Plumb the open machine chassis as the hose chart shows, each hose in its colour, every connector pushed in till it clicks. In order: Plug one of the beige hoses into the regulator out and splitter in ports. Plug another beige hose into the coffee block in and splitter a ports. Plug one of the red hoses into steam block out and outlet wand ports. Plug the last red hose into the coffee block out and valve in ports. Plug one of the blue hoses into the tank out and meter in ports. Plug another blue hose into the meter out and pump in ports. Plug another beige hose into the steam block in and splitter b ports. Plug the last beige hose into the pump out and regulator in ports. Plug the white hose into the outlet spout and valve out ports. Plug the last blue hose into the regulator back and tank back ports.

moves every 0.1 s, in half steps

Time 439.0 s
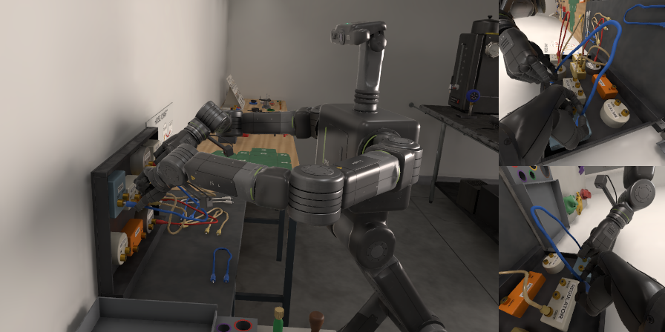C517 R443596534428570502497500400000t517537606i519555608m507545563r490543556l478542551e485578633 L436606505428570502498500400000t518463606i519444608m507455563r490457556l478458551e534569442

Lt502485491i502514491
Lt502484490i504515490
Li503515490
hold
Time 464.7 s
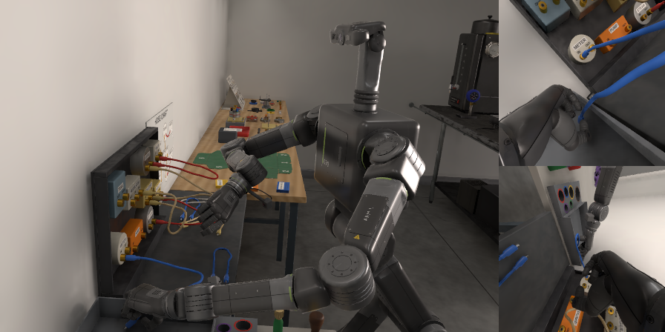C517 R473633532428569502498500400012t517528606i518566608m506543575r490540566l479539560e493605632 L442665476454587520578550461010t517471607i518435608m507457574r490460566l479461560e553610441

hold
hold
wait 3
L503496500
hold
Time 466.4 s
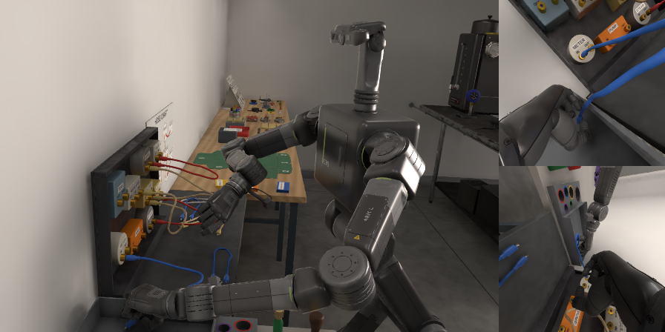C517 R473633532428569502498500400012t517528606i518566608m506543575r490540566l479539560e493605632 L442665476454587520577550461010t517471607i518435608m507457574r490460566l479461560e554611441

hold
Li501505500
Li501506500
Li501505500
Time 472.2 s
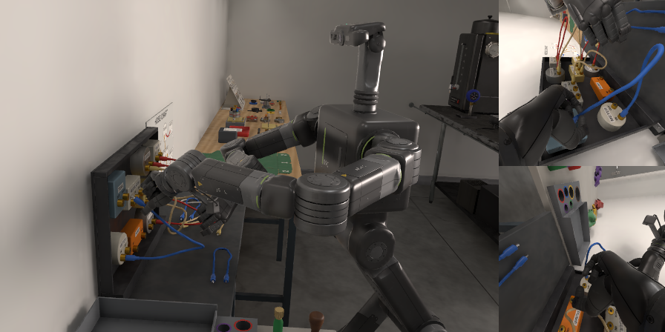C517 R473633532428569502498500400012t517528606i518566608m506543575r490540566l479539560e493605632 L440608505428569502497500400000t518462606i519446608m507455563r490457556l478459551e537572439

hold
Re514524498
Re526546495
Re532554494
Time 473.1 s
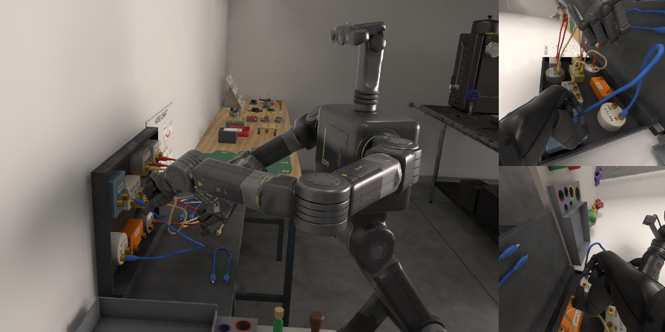C517 R473633532428569502498500400012t517528606i518566608m506543575r490540566l479539560e500616630 L440608505428569502497500400000t518462606i519446608m507455563r490457556l478459551e537572439

R495482496 L502498501498500496500
R488464493500498503500t500503499i500497499m500500499r500500499l500500499 L502496501499500492500
R470448493500490507500t500501500i500499500m500501500r499500500 L500496500498500489500
R457442498500480513500t500504499i500496499m500500499r500500499 L500498500500500487500
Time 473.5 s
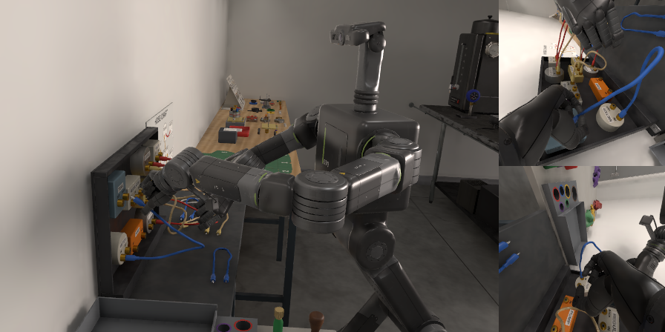C517 R470627531427568500500500400009t517529606i518565607m506543574r490540565l478539559e497613629 L440608505431572502497500400000t518462606i519446608m507455563r490457556l478459551e536571440

R452442501498474516500t500500501i500500501m500500501r500500501 L500498503499500484500
R454446501497472518500l501500501 L500498503499500482500
R458450503496470519500 L500496503500500480500
R460454503496470519500 L502496501500500480500
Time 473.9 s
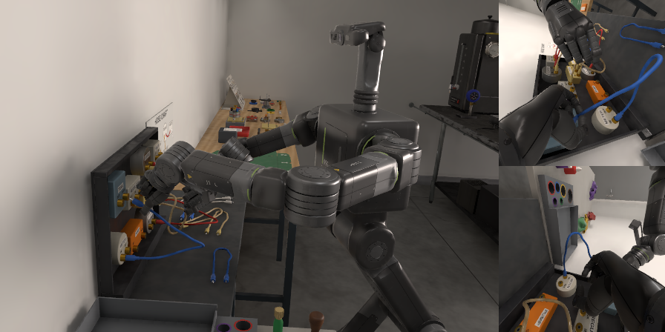C517 R460616530420558484520500402009t517530607i518565608m506543575r490540566l479539560e494604636 L440609505441581502497500400000t518462606i519446608m507455563r490457556l478459551e533570443

R460456503494470518500 L502496501498500479500
R462458501495470516500 L500498500498500479500
R459456502494470518500 L500498500498500479500
R456452502492470517500 L500498500500498480500
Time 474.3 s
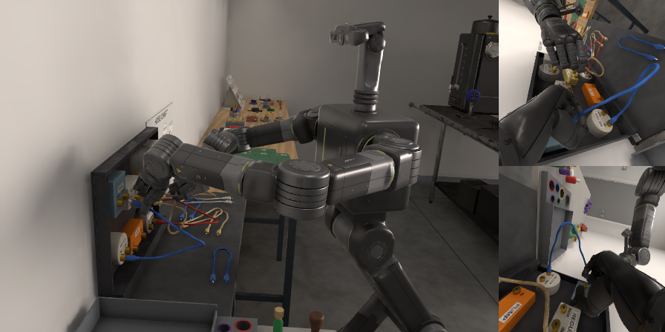C517 R451607529419547465540500409009t517530607i518565608m506543575r490540566l479539560e493594643 L440609505454589501497500400000t518462606i519446608m507455563r490457556l478459551e529568448

R450448503491472516500 L500498500500498483500
R445442504492476514500e491452506 L503498500499500484500e485488521
R453448503494486508500e494482495 L503498500498500489500
R464458501e492494487 L503496500499500492500
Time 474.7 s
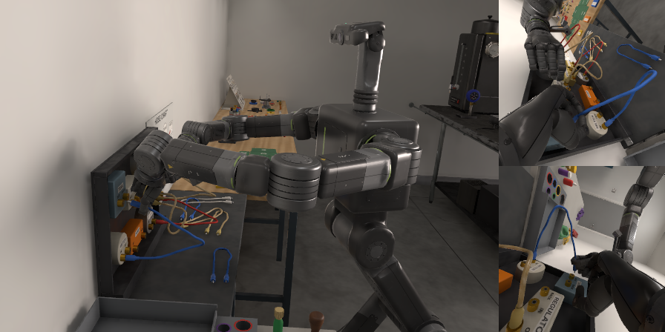C517 R440596529422538450554500416009t517530607i518565608m506543575r490540567l479539560e491585645 L440609504464593501497500400000t518462606i519446608m507455563r490457556l478459551e525566451

R483476500499498502500
R497488498
L502498501
hold
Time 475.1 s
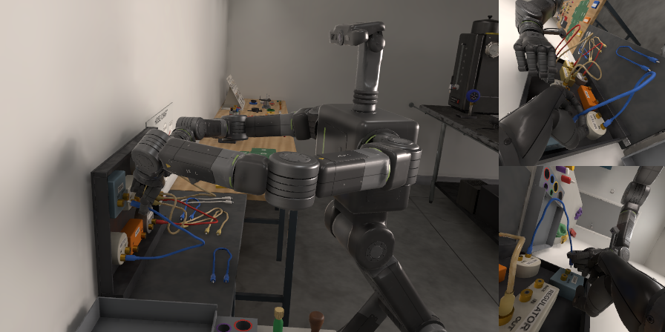C517 R438593529422537449555500416009t517530607i518565608m506543575r490540567l479539560e490584644 L441609504466594500498499400000t518462606i519446608m507455563r490457556l478459551e525566452

hold
hold
L503498500
R504500498
L504498498
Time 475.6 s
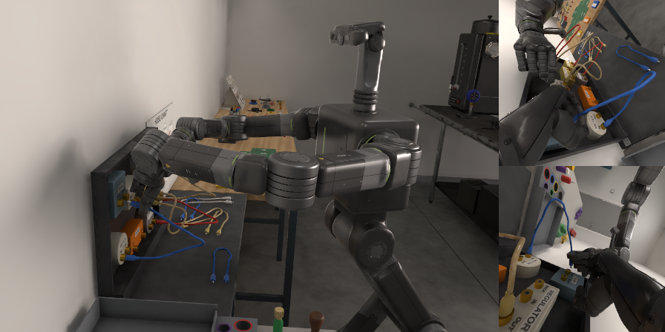C517 R438593529422537449555500416009t517530607i518565608m506543575r490540567l479539560e490584644 L441609504466594500498499400000t518462606i519446608m507455563r490457556l478459551e525566452

hold
L503498500
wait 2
L497502500501500498500
L494506501
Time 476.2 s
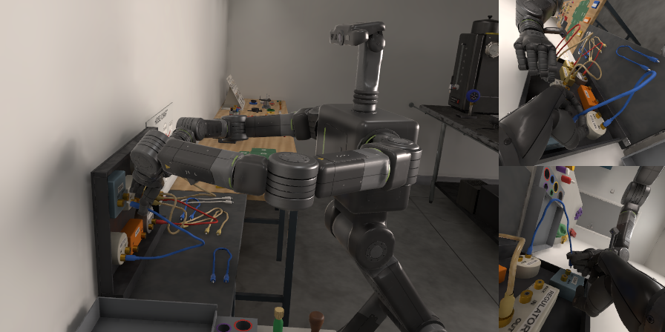C517 R438593529422537449555500416009t517530607i518565608m506543575r490540567l479539560e490584644 L440610504466594501497500400000t518462606i519446608m507455563r490457556l478459551e525566452

L492504501
L492500501
L492498501
L494498501
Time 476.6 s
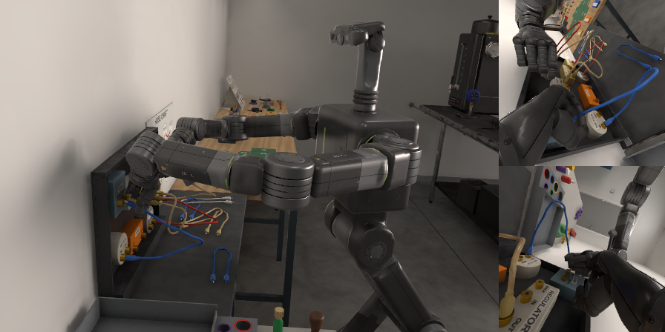C517 R438593529422537449555500416009t517530607i518565608m506543575r490540567l479539560e490584644 L438611504466594501497500400000t518462606i519446608m507455563r490457556l478459551e523567455

L496496499
L496494499
L496490499t501491495i502508495
L497486500t501489495i502510495
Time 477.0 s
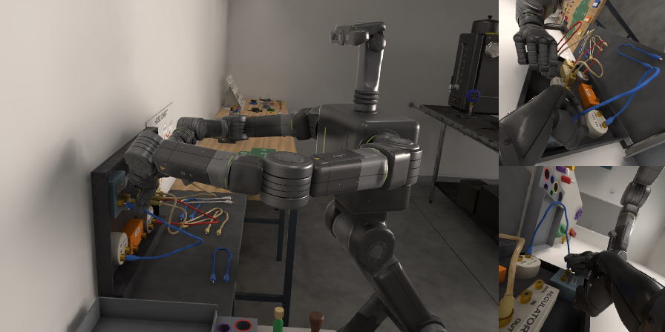C517 R438593529422537449555500416009t517530607i518565608m506543575r490540567l479539560e490584643 L437610504466594501497500400000t518462606i520446607m507455563r490457556l478459551e522567456

Lt501488494i502511494
Lt501487493i501512493
Lt501485491i502514491
hold
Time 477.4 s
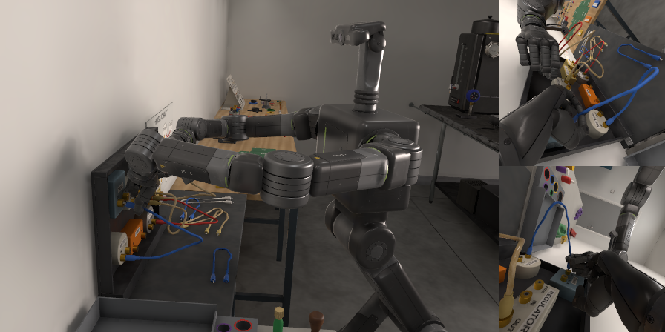C517 R438593529422537449555500416009t517530607i518565608m506543575r490540567l479539560e490584643 L437610504466594501497500400000t518462606i519446607m507455563r490457556l478459551e522567456

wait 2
L497492500
L494490501
L494486501
L496486502500500503500
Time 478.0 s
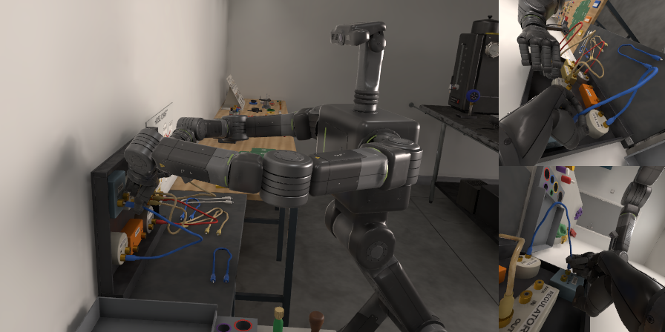C517 R438593529422537449555500416009t517530607i518565608m506543575r490540566l479539560e490584643 L437609504466594501497500400000t518462605i519446607m507455563r490457556l478459551e522567456

L496486502501500508500
L496490502502498517500
L496492502501498526500
L497494500500500530500e525504466
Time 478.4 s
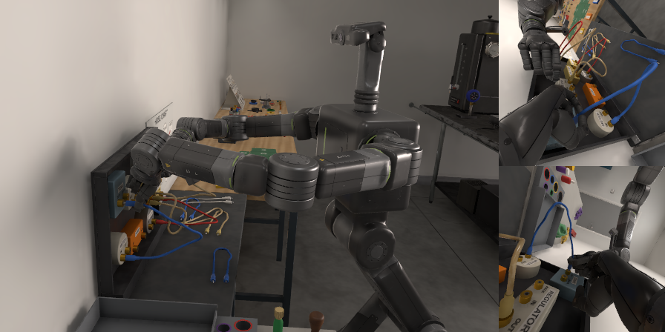C517 R438593529422537449555500416009t517530607i518565608m506543575r490540567l479539560e490584643 L437607505457590501498500400000t518462605i519446606m507455563r490457556l478459551e525567452

L496494499500500520500
hold
L496494499500500503500
hold
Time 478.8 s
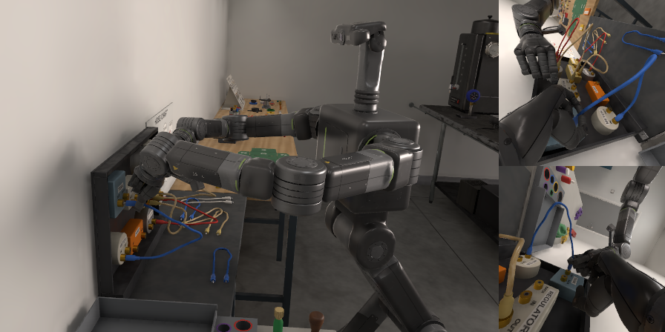C517 R438593529422537449555500416009t517530607i518565608m506543575r490540567l479539560e490584643 L437607505449586502497500400000t518462605i519446606m507455563r490457556l478459551e527568449

hold
L496498499t502480488i504518488
L493500500500498503500t502479487i504519487
L487500498
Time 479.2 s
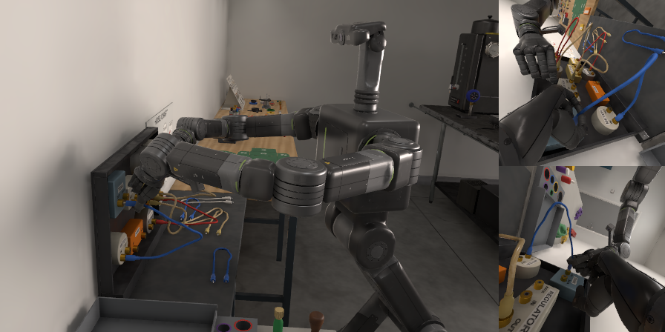C517 R438593529422537449555500416009t517530607i518565608m506543575r490540567l479539560e490584643 L436608505448586502497500400000t518461604i519446606m507455563r490457556l478459551e528568449

L481496496
L475494497t502479488
L474494498i504519489
L477496498
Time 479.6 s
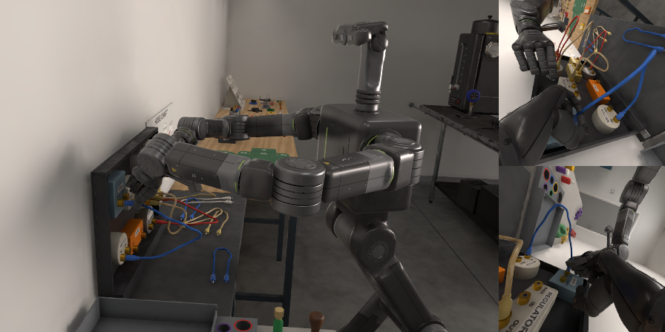C517 R439593529422537449555500416009t517530607i518565608m506543575r490540567l479539560e490584643 L435607505448585502497500400000t519461603i519446604m507455563r490457556l478459551e526569450

Lt502480489
L488498499
L498498499
R494502501 L498498499
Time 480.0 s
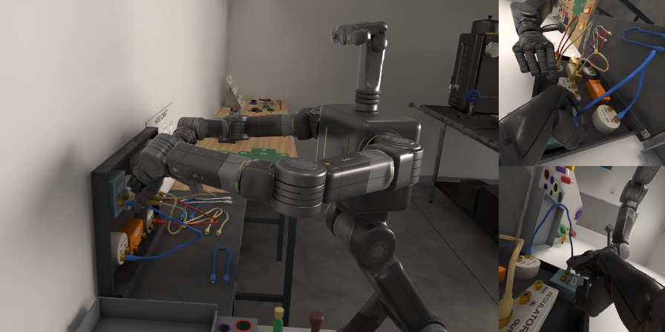C517 R438593529422537449555500416009t517530607i518565608m506543575r490540567l479539560e490584643 L436607505448585502497500400000t519461604i519446605m507455563r490457556l478459551e527569449

hold
hold
hold
L491496498498498499500
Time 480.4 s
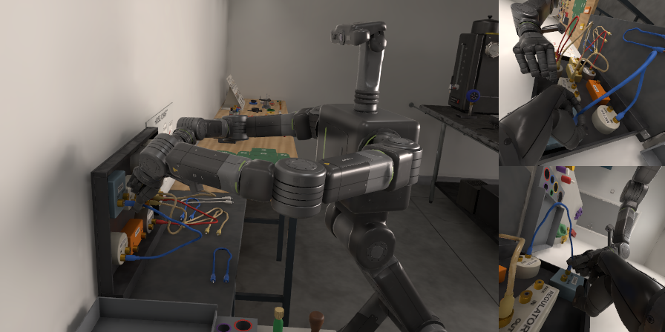C517 R438593529422537449555500416009t517530607i518565608m506543575r490540567l479539560e490584643 L436608505448585502497500400000t519461604i519446605m507455563r490457556l478459551e527569449

L487496498
L478496496
L468496496
L459494495
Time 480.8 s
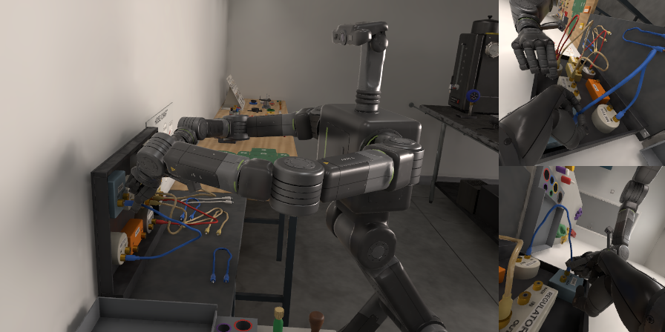C517 R439593529422537449555500416009t517530607i518565608m506543575r490540566l479539560e490584643 L434607504448586501498500400000t519461603i519446604m507455563r490457556l478459551e526569451

L454496495500498500500
Lt502480490
L470494497i504518492
L487494500
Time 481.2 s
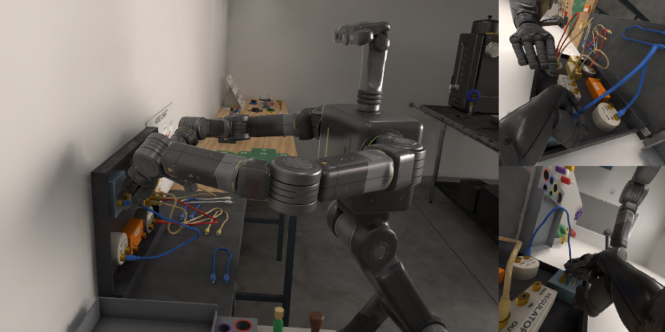C517 R439592529422537449555500416009t517530607i518565608m506543575r490540566l479539560e490584643 L433608504449586501497500400000t519461602i520447603m507455563r490457556l478459551e524569453

L503494502e512486484
L502494504
L498496503i504519490
Li504519489
